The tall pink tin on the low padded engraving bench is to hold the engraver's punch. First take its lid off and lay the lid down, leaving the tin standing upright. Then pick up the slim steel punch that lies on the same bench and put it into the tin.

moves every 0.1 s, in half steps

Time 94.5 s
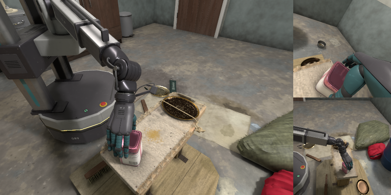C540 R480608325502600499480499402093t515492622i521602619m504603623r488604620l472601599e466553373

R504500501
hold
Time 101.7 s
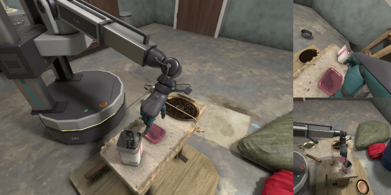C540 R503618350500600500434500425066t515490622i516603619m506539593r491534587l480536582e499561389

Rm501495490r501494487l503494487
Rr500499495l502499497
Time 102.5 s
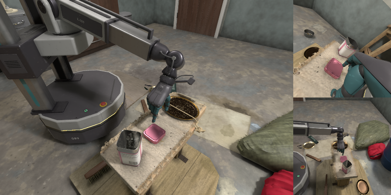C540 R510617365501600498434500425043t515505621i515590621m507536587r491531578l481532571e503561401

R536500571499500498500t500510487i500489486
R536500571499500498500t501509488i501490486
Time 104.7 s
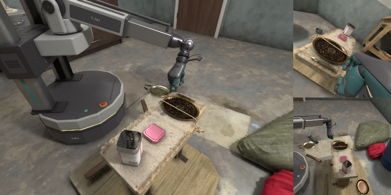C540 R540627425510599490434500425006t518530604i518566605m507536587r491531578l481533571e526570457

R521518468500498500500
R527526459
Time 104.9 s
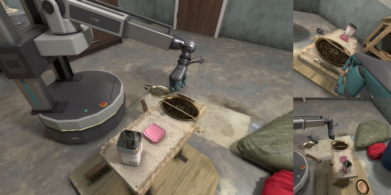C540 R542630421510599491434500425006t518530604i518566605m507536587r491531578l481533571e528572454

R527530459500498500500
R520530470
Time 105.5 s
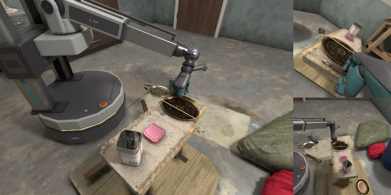C540 R546637416510599490434499424005t518530604i519563603m507536587r491531578l481533571e533579449

Ri499503502
Ri499504503
hold
Rt500502500i499501502
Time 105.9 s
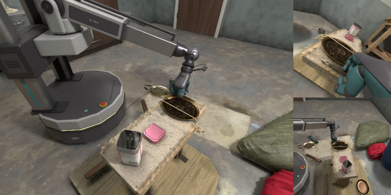C540 R546637416510599490435499424005t518530604i519563603m507536587r491531578l481533571e533579449

Rt500505500i500497501
hold
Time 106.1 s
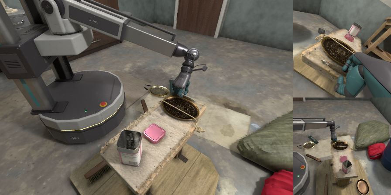C540 R546637416510599489435498424003t518531604i519562603m507536587r491531578l481533571e533579449

Rt500505500i500497501
Ri500497501
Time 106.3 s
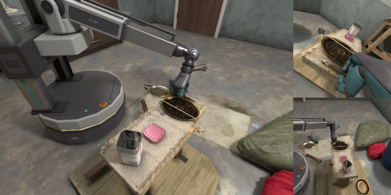C540 R545637416510599490434499424000t518534604i519560602m507536587r491531578l481533571e533579449

R502510500i500497501
Ri500502502
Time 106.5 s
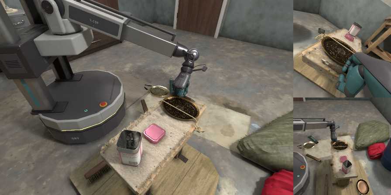C540 R546637416510599490434499424000t518536604i519558602m507536587r491531578l481533571e533580449

Rt500501499i500498500m500500498r500500498l501499499
R500508500m500499497r500499497l501499498
Rt500503498i500496499m500499497r500499496l501499497
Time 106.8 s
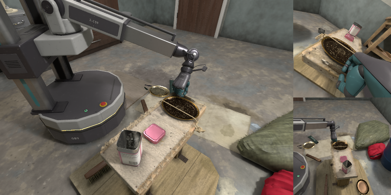C540 R545637416510599490434499425000t518536603i519557602m507536585r491531577l482532569e533580449

Rt500503499m500499497
Rr500500497l501500498
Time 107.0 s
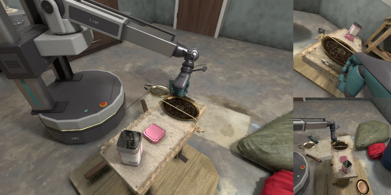C540 R545637416510599490434499424000t518537603i519557602m507535583r492531575l482531568e533580449

Rr500500498
R502506500
R502500500
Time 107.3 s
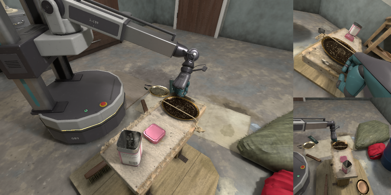C540 R546637416510599490434499425000t518537604i519557602m507535583r492531574l482531567e533580449

R500492500
R500484500
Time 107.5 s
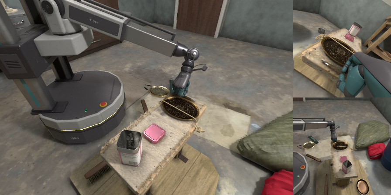C540 R545636416510599491434500424000t518537604i519557603m507535583r492531574l482531567e532579448

R500480500t500503498i501496498
R500480500t500504498i501495498m500500499
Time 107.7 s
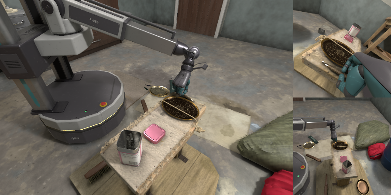C540 R546634416510599491434500424000t518537604i519556603m507535583r492531574l482531567e532577448

R500484500t500505497r500499498l501500499
R500490500t500506497i501494497m500499498
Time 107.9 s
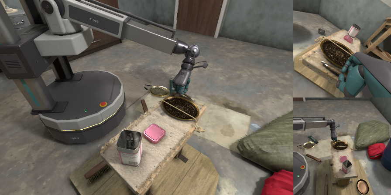C540 R546632416510599491434500424000t518537604i519556603m507535582r492530573l482531566e532575448

Rt500507496i501493496r500499498l501500499
Rt500508496m500499498r500500498l501500499
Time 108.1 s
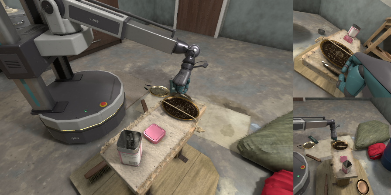C540 R545632416510599491434500424000t518537605i519556603m507534581r492530573l482531566e532575448

Rt501509495i502492495r500500498l501500499
R502498500
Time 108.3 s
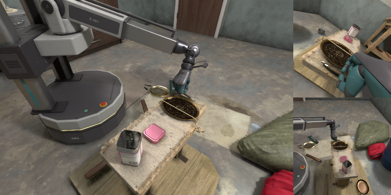C540 R546632416510599491434500424000t518537605i520556603m507534580r492530572l482531565e532575448

R502490500503498505500t501510494i502491494m500500498r500500498l501500499
R502480499504494509500t501511493r500500498l501500499
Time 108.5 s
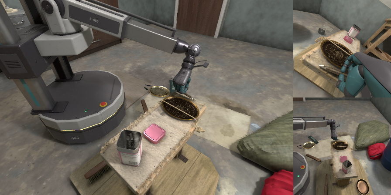C540 R546631416508599492435499424000t518537605i520555603m507534579r492530571l482531564e533574448

R502474499505494512500t501512493i500490493r500500497l501500499
R500470498507494514500t502513491m500499498l501500499
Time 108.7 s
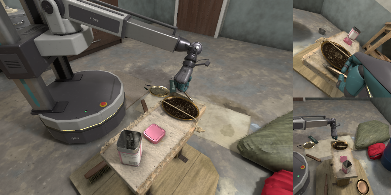C540 R546628416504600494437498422000t518537606i520555602m507534578r492530570l482531563e534572448

R498470493507492514500
R495470488507492514500t502515490i501490494r499500498l501500499
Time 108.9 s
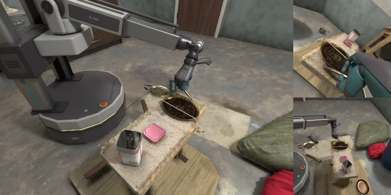C540 R545624415499600497440496420000t518537606i521554602m507533577r492530569l483531563e535569446

R487468480505494514500
R477466467505494514500t502516488i501489493m500500499r499500498l501500499
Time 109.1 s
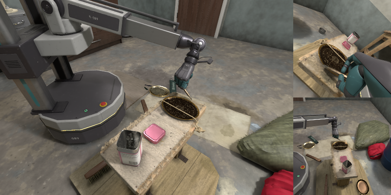C540 R543621413493600498442495419000t518537606i521554602m507533577r492530569l482531562e536566444

R468460455506494516500
R461454449508492517500t502518487i502489492m500500498r500500497l501500499
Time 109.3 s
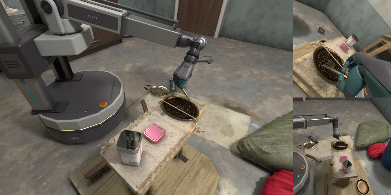C540 R539616407488599501444494417000t518537606i520554602m507533576r492530568l482531562e534563440

R459450444508490518500
R456450439508490518500t502519485i502488491m500500498l501500499
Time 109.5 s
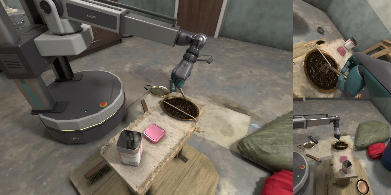C540 R534611401481598503448493415000t518537606i520554602m507533575r492529567l482531561e532558434

R455448435507490520500
R454450437507492520500t503520484i503487491m500500498r500500498l501500499
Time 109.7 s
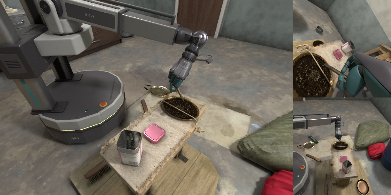C540 R529605394473596506452492413000t518537606i520554602m507533574r492529567l482531560e530554427

R454454437507490520500t503521483r500500497
R451458434509490521500
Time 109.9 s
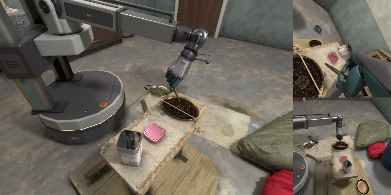C540 R524600387466594508456491411000t518537606i520554602m507533573r492529566l482531559e527551421

R449462433509490521500t503522482i503486491m500500499l501500499
R449464431507490520500t503523481i503486490m500500498
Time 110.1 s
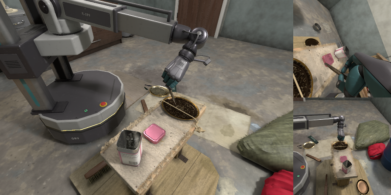C540 R518596380459591510460492409000t518537606i520554602m507533573r492529565l482531559e524548414

R449470431507490522500
R448474429509490523500t503524479i503485489r499500498l501500499
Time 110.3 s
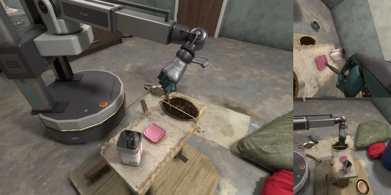C540 R512593372451587511464491407000t518537606i520554602m507533571r492529565l482531558e522546408

R446478428509490523500
R446482428509488521500
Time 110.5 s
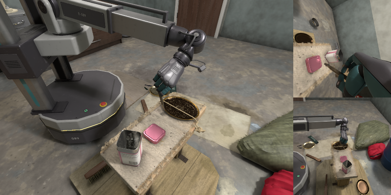C540 R507591366446583512467492406000t518537606i520554602m507533571r492529564l482530558e519546401

R447486426509488521500
R447490426507490522500t503524478m500499499
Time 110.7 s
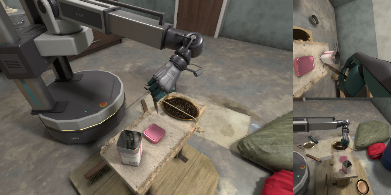C540 R499589356437577512473493404000t518537606i520554602m507533571r492529564l482530557e515546394

R445492426507490522500
R444492428509488521500
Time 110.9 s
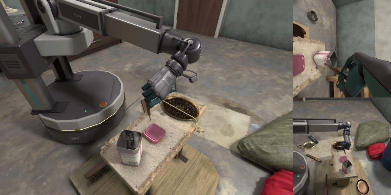C540 R493588348431571512477494403000t518537606i520554602m507532570r492529564l482530557e512547387

R444492428509488521500
R446492428507490522500
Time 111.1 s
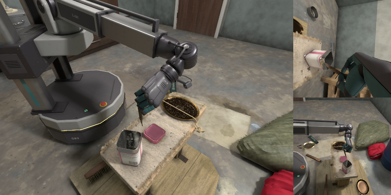C540 R487586340425565512482496402000t518537606i520554602m507532570r492529564l482530557e508548380

R451494434505490520500
R455494443506490518500
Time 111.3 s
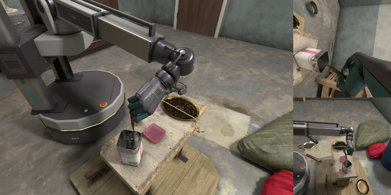C540 R481586333420559510485498401000t518537606i520554602m507532570r492529564l482530557e505549374

R462494453505492514500
R471496462505494512500t504524477i503485490
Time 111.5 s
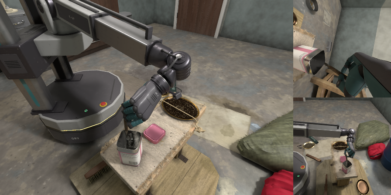C540 R477585328417555510488499401000t518537606i520554602m507532570r492529564l482530557e502550370

R479496470504496509500
R487496480502496507500
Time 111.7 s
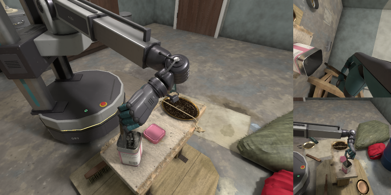C540 R475585325415552509489500401000t519537606i520554602m507532570r492529564l482530557e501551367

R494498490
hold
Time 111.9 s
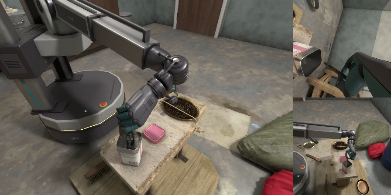C540 R474585324415551509490500400000t520537606i520554602m507532570r492529564l482530557e500551366

hold
hold
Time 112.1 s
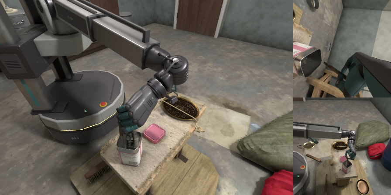C540 R474585324415551509490500400000t520537606i520554602m507532570r492529564l482530557e500551366

hold
hold
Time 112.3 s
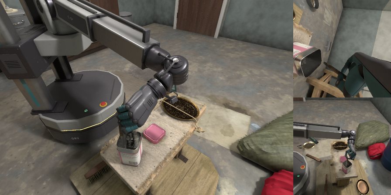C540 R474585324415552509490500400000t521537606i520554602m507532570r492529564l482530557e500551366

R501498502
Ri503486491
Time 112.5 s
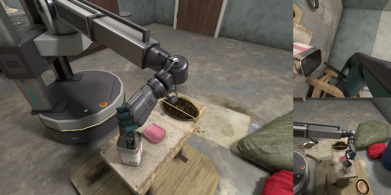C540 R474584325415552509490500400000t521537606i520554602m507532570r492529564l482530557e500551366

hold
Rt500524476
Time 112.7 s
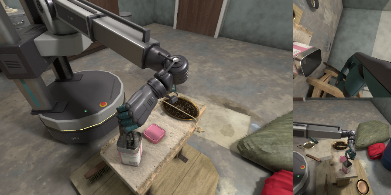C540 R474584325415552509490500400000t521537606i520554603m507532570r492529564l482530557e500551366

hold
R502502500
